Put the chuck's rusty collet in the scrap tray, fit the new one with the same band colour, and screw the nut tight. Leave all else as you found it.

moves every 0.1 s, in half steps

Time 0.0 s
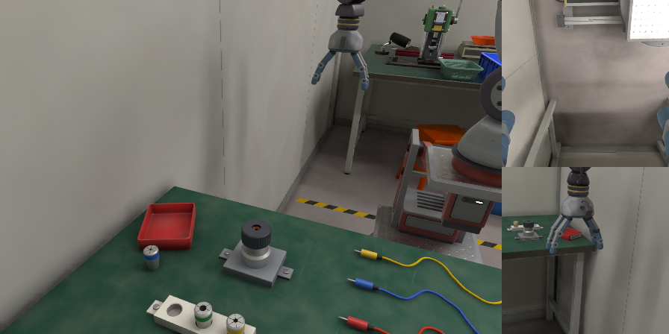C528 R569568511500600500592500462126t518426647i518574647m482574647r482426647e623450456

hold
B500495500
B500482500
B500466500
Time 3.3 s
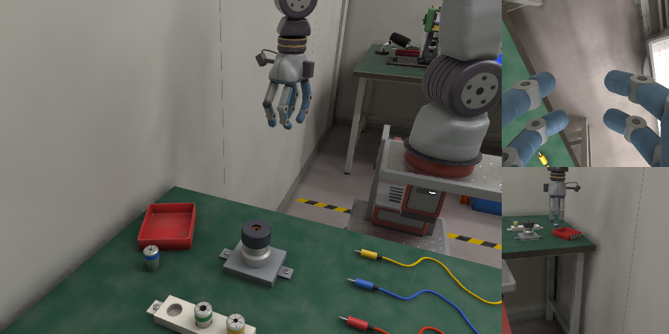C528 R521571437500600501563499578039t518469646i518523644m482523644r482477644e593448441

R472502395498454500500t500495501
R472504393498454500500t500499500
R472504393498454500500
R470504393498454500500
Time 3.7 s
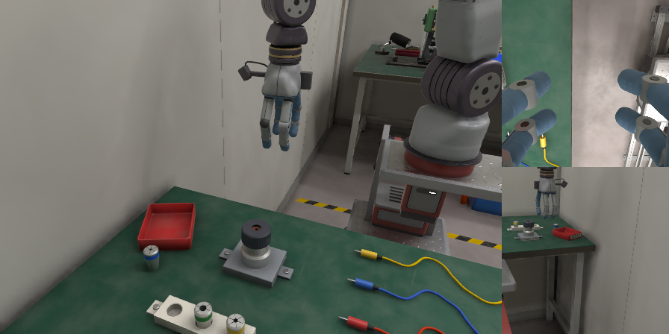C528 R516572414500600501533499594054t518465647i518535647m482535647r482465647e586451433

R472504395498454500500
R472504393498454502500
R472504393498454502500
R472504393498454500500
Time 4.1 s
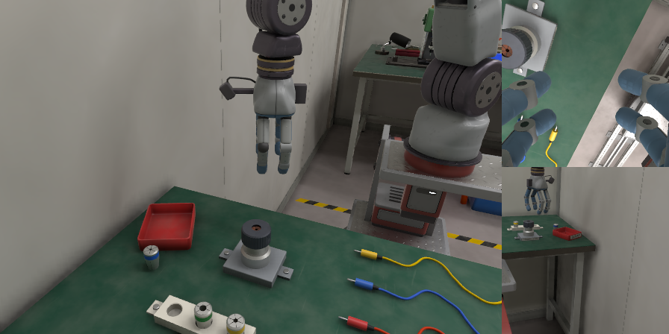C528 R509573389500600501495499600054t518465647i518535647m482535647r482465647e579455423

R472504395498454500500
R474504399498456500500
R479502416498464500500
R484502439500474500500
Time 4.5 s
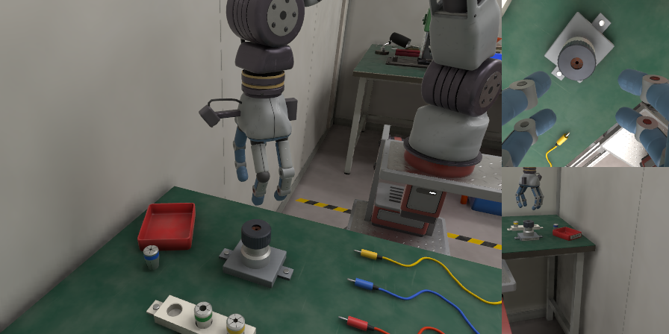C528 R504574368501600500465500594054t518465647i518535647m482535647r482465647e572462412

R490500468500486502500
hold
R500498502498500500500
hold
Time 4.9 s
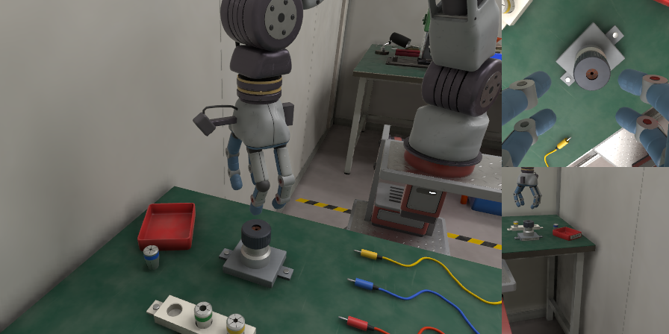C528 R503574364500600501459499591054t518465647i518535647m482535647r482465647e571463410

hold
R499522504500536500500
R501544508500572500500
R501562510500596500500
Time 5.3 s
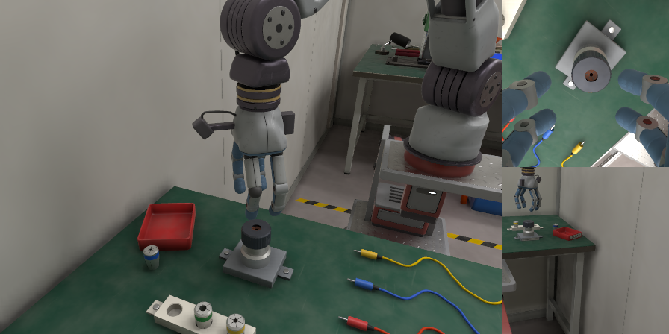C528 R503578365500600500483500598054t518465647i518535647m482535647r482465647e569464409

R500564512500606500500
R501564508502602500500
R501554504502590500500
R502546502500572500500
